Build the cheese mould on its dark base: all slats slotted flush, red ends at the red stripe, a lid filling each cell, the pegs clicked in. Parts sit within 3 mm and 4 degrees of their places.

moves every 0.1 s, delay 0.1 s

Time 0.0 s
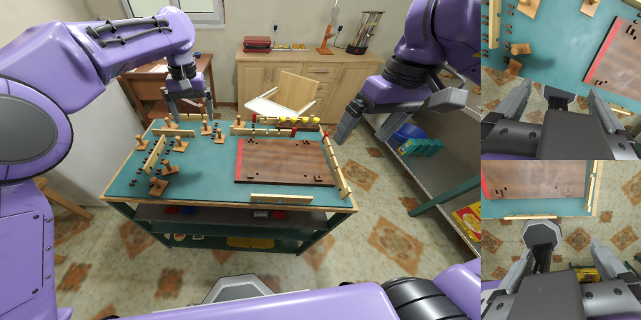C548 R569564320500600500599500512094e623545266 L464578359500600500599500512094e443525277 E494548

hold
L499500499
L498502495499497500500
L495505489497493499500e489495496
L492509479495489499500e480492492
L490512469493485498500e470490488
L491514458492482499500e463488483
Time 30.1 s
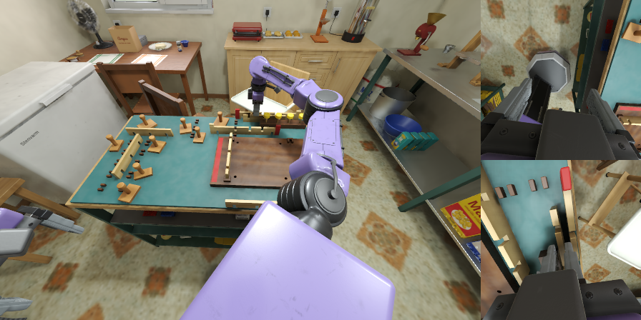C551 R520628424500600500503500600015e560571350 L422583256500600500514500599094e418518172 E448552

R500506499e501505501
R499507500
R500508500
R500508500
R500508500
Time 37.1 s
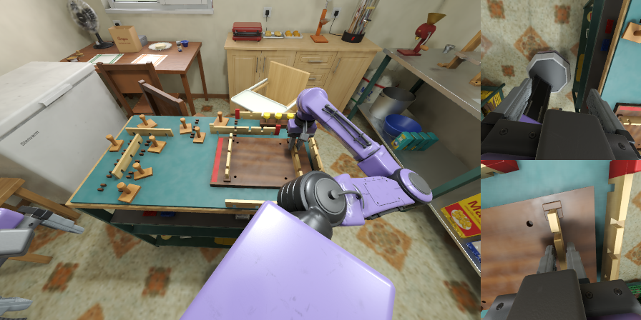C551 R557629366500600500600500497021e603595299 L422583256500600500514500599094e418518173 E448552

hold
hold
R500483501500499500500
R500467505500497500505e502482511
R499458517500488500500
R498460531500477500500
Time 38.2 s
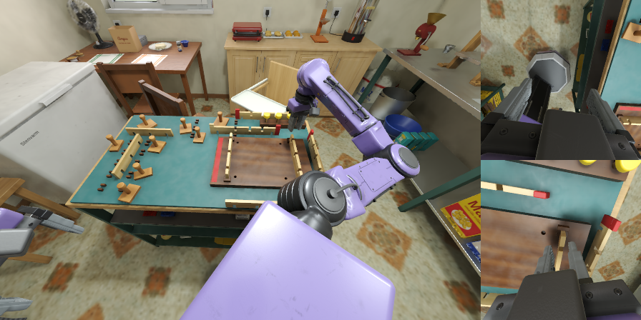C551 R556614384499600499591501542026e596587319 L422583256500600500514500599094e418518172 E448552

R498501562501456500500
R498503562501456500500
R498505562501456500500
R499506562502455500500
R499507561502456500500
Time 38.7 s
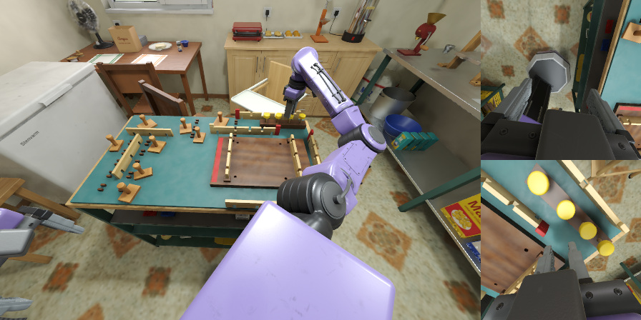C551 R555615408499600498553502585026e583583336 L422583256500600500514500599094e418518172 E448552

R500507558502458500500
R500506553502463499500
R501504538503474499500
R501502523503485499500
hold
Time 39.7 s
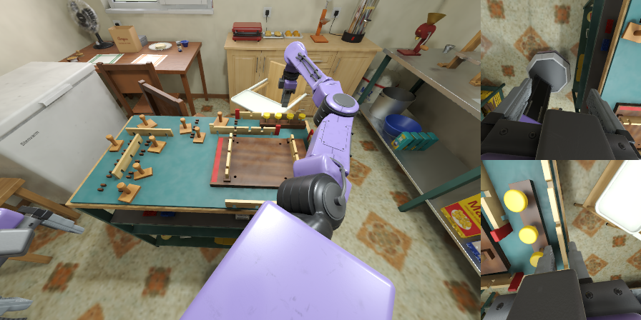C551 R554617429500600500503500600026e568571347 L422583256500600500514500599094e418518172 E448552

R501549499
R501547500
R501535500
R500522500
R500511499
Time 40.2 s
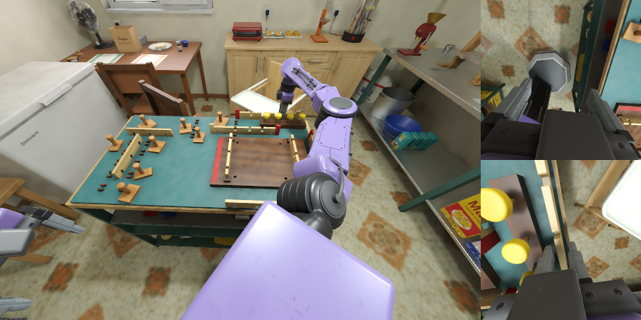C551 R554633429500600500503500600026e569574346 L422583256500600500514500599094e418518172 E448552

hold
hold
R500501500500500500474
hold
hold
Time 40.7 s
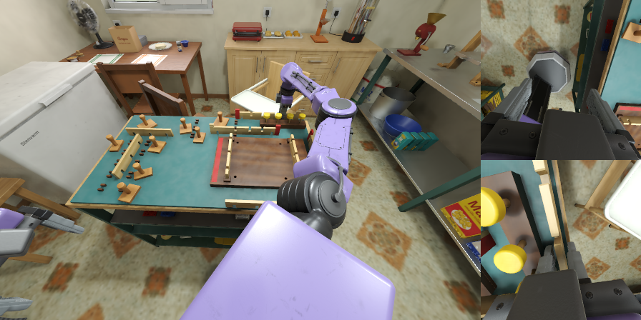C551 R554635429500600500503500600009e569574346 L422583256500600500514500599094e418518173 E448552

R500501500
hold
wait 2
R500482500
R499463498
R497443492
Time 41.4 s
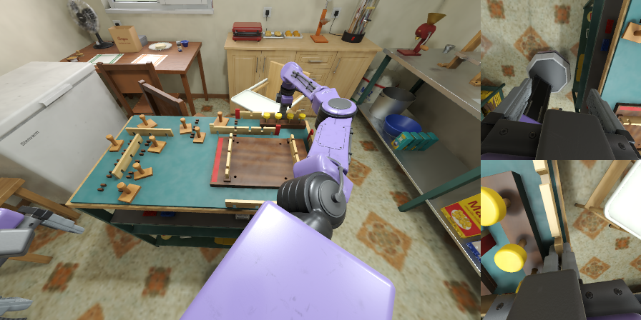C551 R554632429500600500503500600009e569574346 L422583256500600500514500599094e418518172 E448552

R495435482
R492439466
R490449453
R488465441
R487479434
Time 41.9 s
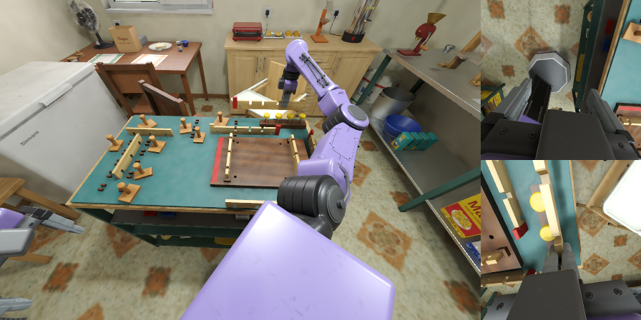C551 R552612419500600501503499600009e576577342 L422583256500600500514500599094e418518173 E448552

R485492429e534529465
R484503427e535518462
R484511426e536509458
R485517428e533505458
R486519434498499500500e527507461
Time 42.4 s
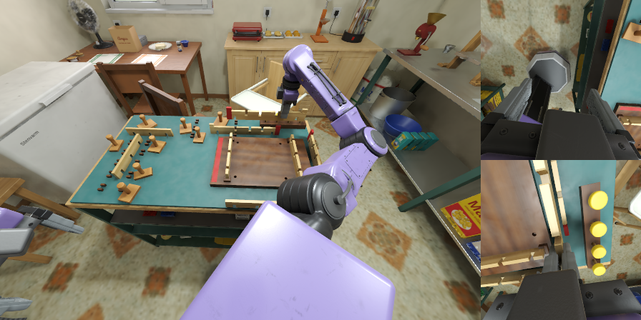C551 R546610392500600501503499600009e589587330 L422583256500600500514500599094e418518173 E448552

R487519444
R490514461
hold
R497504490499500501500
hold
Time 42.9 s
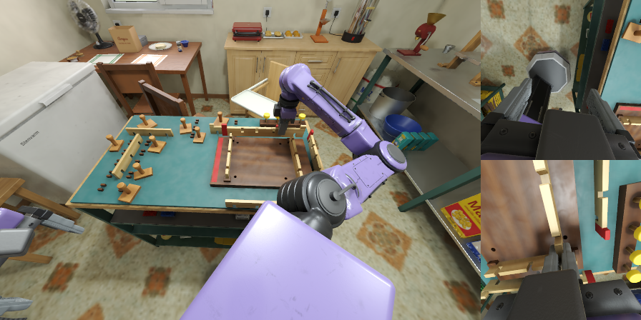C551 R542616375500600500502500600009e597590318 L422583256500600500514500599094e418518173 E448552

hold
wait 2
R501502500
R501504500
R501506500
R500506499
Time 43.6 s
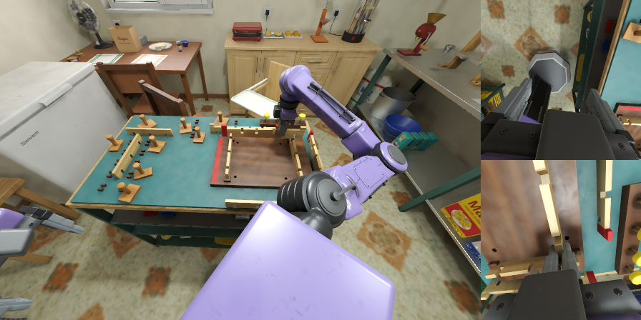C551 R542617375500600500502500600009e597591317 L422583256500600500514500599094e418518172 E448552

R499505500
hold
R499502500
R499503500
R499504500
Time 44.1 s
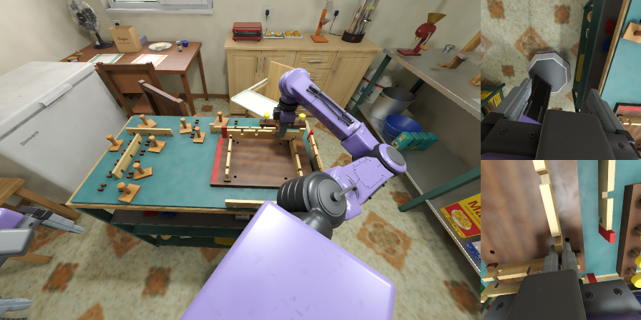C551 R542619375500600500502500600009e597591317 L422583256500600500514500599094e418518172 E448552

R500506499
R500507499
R500508499
R500507500
R500507500
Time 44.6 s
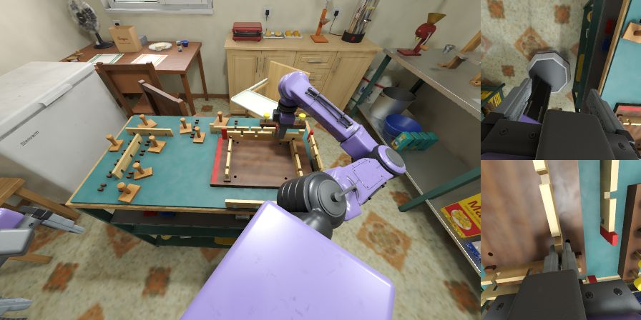C551 R542621375500600500502500600009e597593317 L422583256500600500514500599094e418518172 E448552

R500507501
R501507502
R501505500
R500503498
R500502498
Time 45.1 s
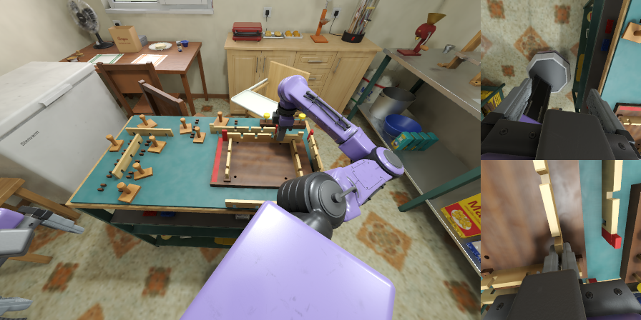C551 R542624375500600500503500600009e597594316 L422583256500600500514500599094e418518173 E448552

R500501500
R500501502
R500501501
R500501500
hold
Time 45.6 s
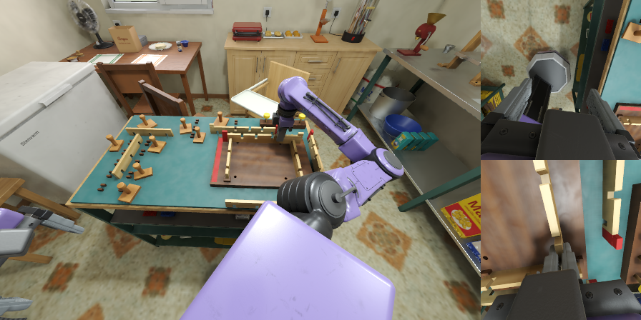C551 R542625375500600500503500600009e597594316 L422583256500600500514500599094e418518173 E448552

hold
hold
R499506499
R499512500
R499515500
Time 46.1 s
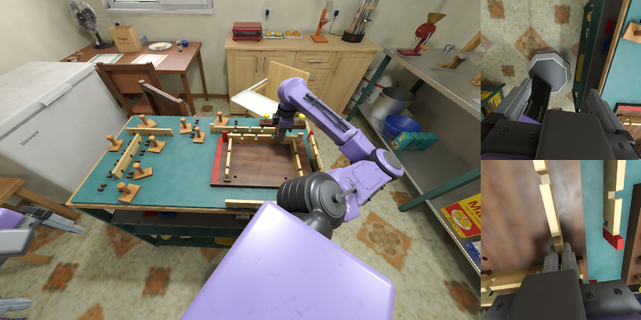C551 R542626375500600500502500600009e597595316 L422583256500600500514500599094e418518173 E448552

R500513500500500500512
R500508500
hold
hold
hold
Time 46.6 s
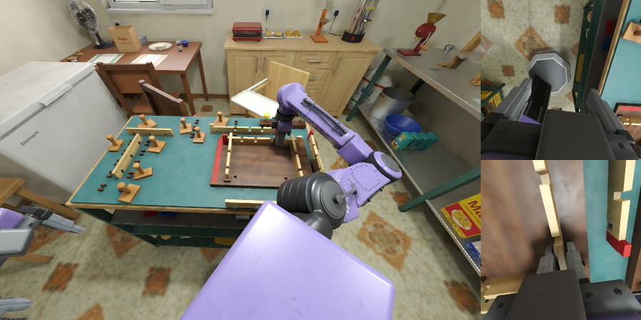C551 R542630375500600500503500600021e596597315 L422583256500600500514500599094e418518173 E448552

hold
R500482500
R498464501500498500500e500483510
R492453504500493500500
R485455507500487500500
R486469507500488500500
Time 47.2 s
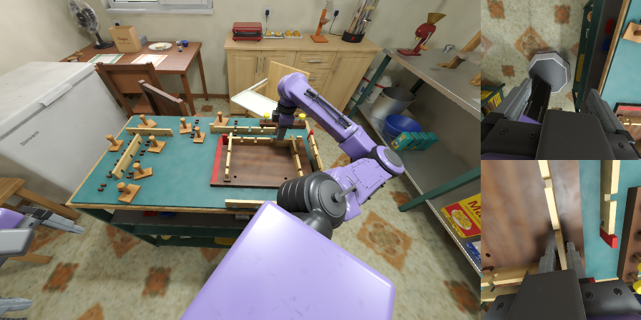C551 R541618376500600500497500600021e596591319 L422583256500600500514500599094e418518173 E448552

R490483505
R496493502
hold
hold
hold
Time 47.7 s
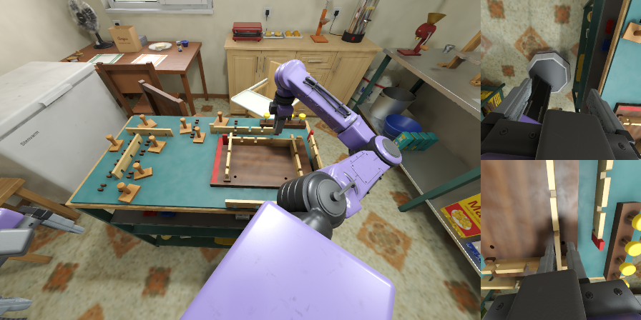C551 R538614377500600500490500600021e594588322 L422583256500600500514500599094e418518173 E448552

hold
B500500507
B500500518
R499500500 B500500533
L499500499 B500500546
B500500558
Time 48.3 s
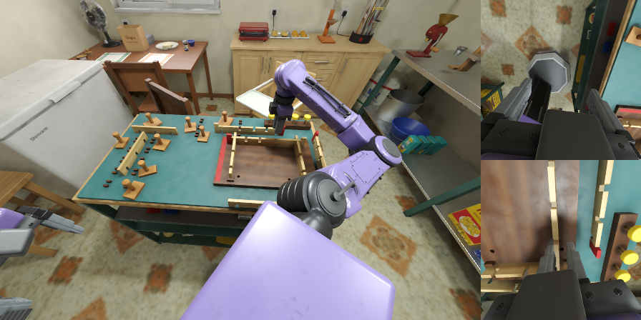C551 R538614377500600500490500600021e594589322 L422583256500600500514500599094e418518172 E448552

R498500500 L499500498 B500500567
B500500574
B500500578
B500500580
B500500579
